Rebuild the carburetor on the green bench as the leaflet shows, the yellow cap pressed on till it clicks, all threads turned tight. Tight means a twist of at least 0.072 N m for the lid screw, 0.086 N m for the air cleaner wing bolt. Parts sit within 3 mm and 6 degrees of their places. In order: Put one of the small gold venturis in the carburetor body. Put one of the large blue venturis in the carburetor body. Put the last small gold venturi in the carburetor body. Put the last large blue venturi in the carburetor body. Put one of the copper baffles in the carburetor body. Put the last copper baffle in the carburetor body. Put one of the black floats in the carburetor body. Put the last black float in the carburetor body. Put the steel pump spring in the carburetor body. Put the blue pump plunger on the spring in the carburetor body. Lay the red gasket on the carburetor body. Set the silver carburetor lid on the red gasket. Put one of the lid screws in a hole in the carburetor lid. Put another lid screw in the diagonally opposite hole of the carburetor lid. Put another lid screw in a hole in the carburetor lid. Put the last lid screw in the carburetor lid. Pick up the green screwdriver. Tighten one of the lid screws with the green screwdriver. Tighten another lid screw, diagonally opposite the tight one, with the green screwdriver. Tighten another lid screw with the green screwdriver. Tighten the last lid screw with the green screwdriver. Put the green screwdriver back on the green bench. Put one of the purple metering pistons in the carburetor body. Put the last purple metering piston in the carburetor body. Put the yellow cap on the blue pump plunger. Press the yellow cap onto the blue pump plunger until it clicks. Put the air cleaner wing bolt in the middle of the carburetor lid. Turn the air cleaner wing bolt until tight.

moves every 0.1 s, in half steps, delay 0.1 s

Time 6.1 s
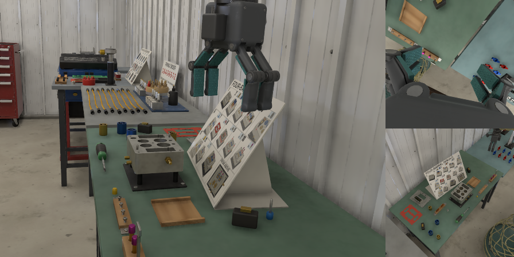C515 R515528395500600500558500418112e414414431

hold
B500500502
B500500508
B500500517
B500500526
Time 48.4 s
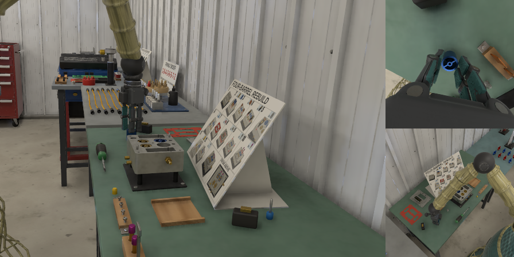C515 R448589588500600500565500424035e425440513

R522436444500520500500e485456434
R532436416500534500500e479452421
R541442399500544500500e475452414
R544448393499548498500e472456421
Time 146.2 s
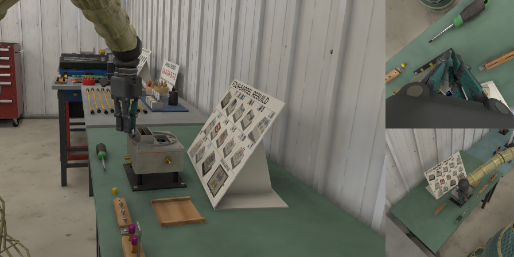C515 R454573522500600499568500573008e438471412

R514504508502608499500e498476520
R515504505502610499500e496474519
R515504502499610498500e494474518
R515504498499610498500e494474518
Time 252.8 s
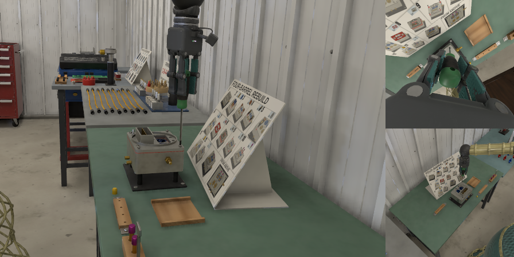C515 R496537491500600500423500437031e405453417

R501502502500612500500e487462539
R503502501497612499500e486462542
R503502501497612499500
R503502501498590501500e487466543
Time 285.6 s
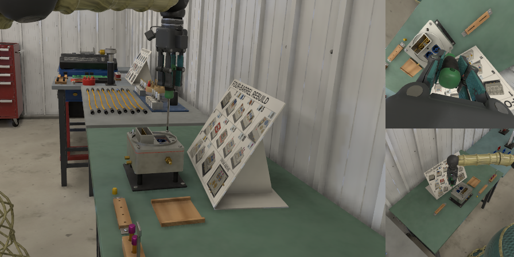C515 R485538525500600500577500563031e425486422

R496504500500604500500e492476503
R497504502500602500500e492472505
R497504502500604500500e491468508
R496504505498604501500e492470510
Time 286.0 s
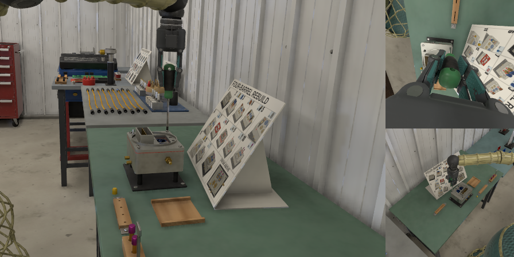C515 R484538525500600501600500491031e423479423

R498504504498604501500
R499504506498604501500e490468514
R499504506500604500500
R499504506500606500500e489466516
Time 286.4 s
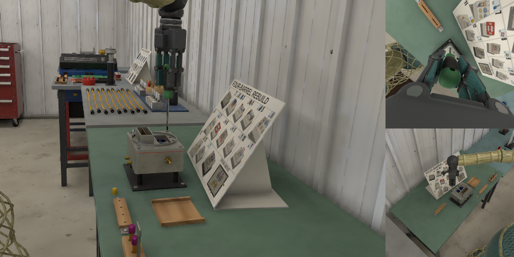C515 R484538526500600500564500423031e420472425

R500504504500606500500e490468518
R503504505500606500500
R502504503500608500500e486462523
R504504502500608500500e486464523
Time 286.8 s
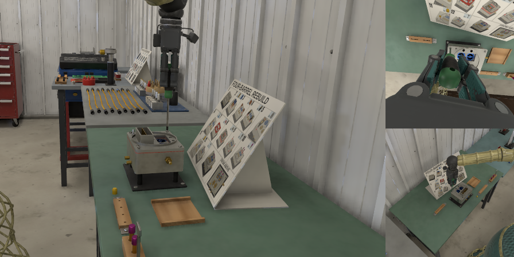C515 R485538527500600500490500401031e417463430

R504504502500608500500e484462524
R503504501500612500500e482458528
R503504501499612498500e479456530
R503504501497612499500e477454535
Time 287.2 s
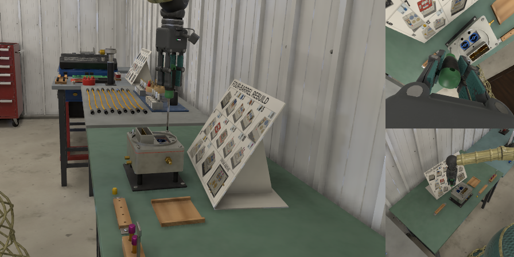C515 R485538527500600501419500441031e413454435

R503504501497612499500e476452541
R502504499497612499500e474452542
R501504497497600499500
R501504497497558499500
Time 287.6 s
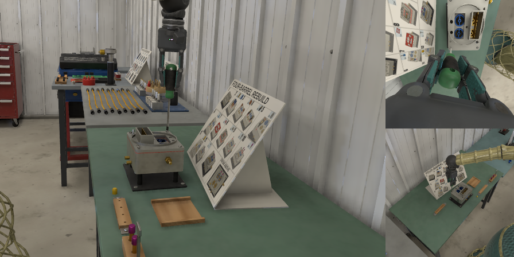C515 R486538527500600501402500520031e408444443

hold
hold
R500498500498492501500e504508495
R501494502498480501500e506512491
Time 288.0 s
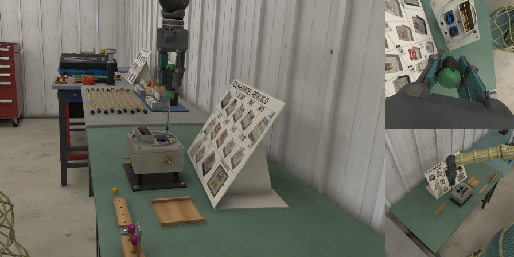C515 R486537527500600501406500535031e407444444

R499494506500444500500
R496496505500406500500e524536466
R495500503500388500500
R497500499501386502500e527550460
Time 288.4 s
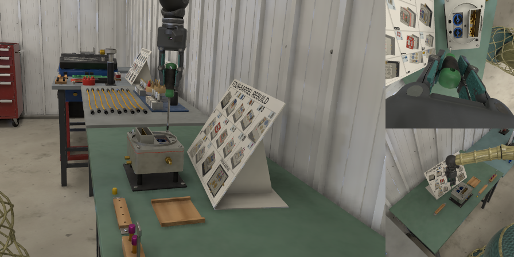C515 R485537528500600500401500485031e411450438

R496500500501388502500
R497498499501390502500e522548467
R497498499500390500500
R496502498500390500500e521546473
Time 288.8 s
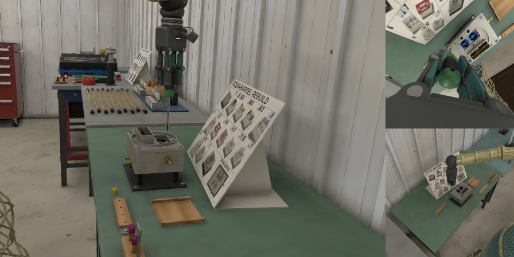C515 R485537527500600500445500416031e416460432

R496500498501392502500
R498500497501392502500e517544478
R498500497500392500500
R498500497500394500500e515540483
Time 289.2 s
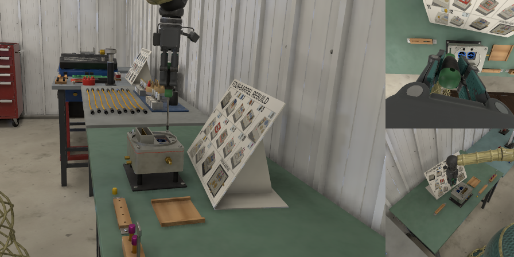C515 R484537527500600500524500403031e419469427

R499498498500396500500
R501502497501396502500e513538487
R501500497501396502500e514540489
R502500496500396500500e513538490
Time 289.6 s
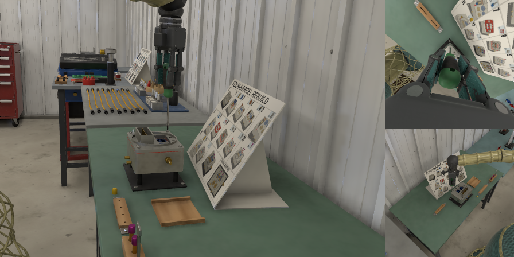C515 R484537526500600500586500449031e422478423

R501500497500396500500
R502500499500398500500e511532495
R503498501500398500500
R504500500500396500500e512530500
